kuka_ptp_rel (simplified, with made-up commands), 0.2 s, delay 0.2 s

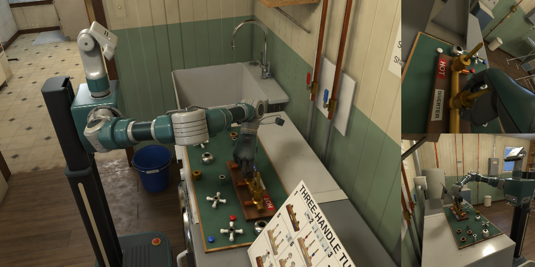R joints 110 33 -121 84 -83 108 -21, 546 -232 98, -1 1 -100, -42 -91 -1, 29, tips 14 24 124, 24 69 125, 6 67 125, -10 41 57, -22 41 51. Torso joints 638. Base. Camera 295 -1164 903, 8 83 -55, 99 -13 -6

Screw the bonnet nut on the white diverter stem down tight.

PTP_REL {A1 -1.80, A2 0.05, A3 1.18, A4 -5.40, A5 6.36, A6 1.17, A7 10.71}
GRIP(16.0)
SET_thumb({thumb_x -4.3, thumb_y -17.9, thumb_z 3.9})
SET_index({index_x 0.9, index_y 6.3, index_z 2.7})
SET_middle({middle_x 0.0, middle_y 4.4, middle_z 2.1})
